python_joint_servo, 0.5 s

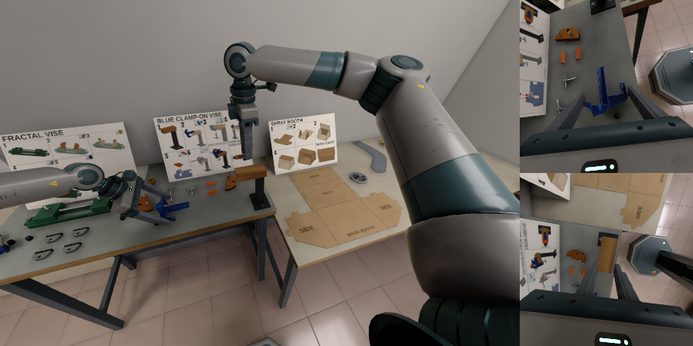R joints 109 29 -93 92 106 -95 154, 625 -130 1161, 0 0 -100, -100 0 0, 36. L joints 100 48 -117 101 -69 42 -52, 641 184 959, 13 -50 -86, -99 0 -15, 103. Torso joints 747. Base. Camera 139 -25 1482, 73 -23 -64, -30 -96 0
right.servo_j([1.895, 0.501, -1.629, 1.611, 1.854, -1.655, 2.684])
right.gripper.move(0.036)
left.servo_j([1.742, 0.836, -2.040, 1.761, -1.197, 0.737, -0.904])
left.gripper.move(0.103)
torso.move(0.747)
base.move(0.000, 0.000, 0.000)

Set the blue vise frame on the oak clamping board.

left.servo_j([1.776, 0.881, -2.018, 1.777, -1.170, 0.793, -0.928])
left.gripper.move(0.093)
